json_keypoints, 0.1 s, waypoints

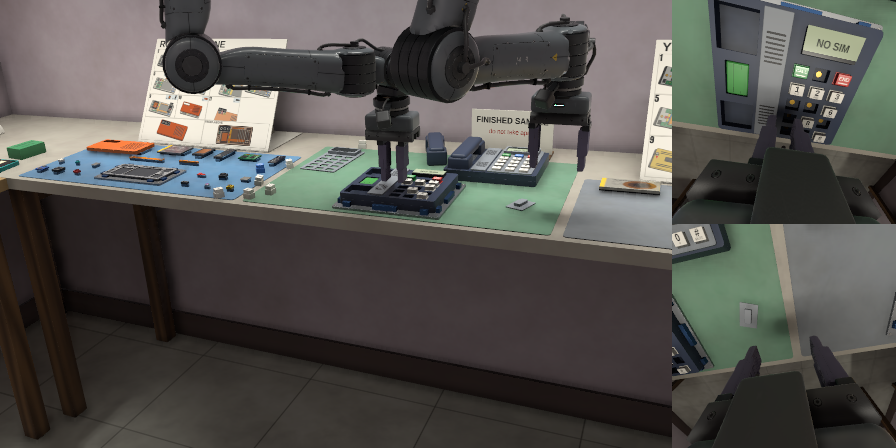R 272 -310 101, 0 0 -100, 0 -100 0, 71. L 246 -8 60, 1 -1 -100, 1 -100 1, 23. Base. Camera -986 -480 494, 83 41 -38, 42 -91 -6
{"right": {"points": [271.9, -310.9, 221.0, 272.2, -264.9, 101.2, 272.6, -355.9, 100.8]}, "left": {"points": [244.8, -7.6, 179.7, 245.7, -29.8, 59.8, 245.4, 13.2, 59.6]}, "base": [0.0, 0.0, 0.000]}

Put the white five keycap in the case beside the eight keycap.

{"right": {"points": [272.0, -309.6, 221.0, 272.3, -263.6, 101.2, 272.8, -354.6, 100.8]}, "left": {"points": [240.0, 111.7, 180.0, 241.9, 87.7, 60.3, 241.6, 133.7, 59.9]}, "base": [0.2, -0.5, 0.000]}
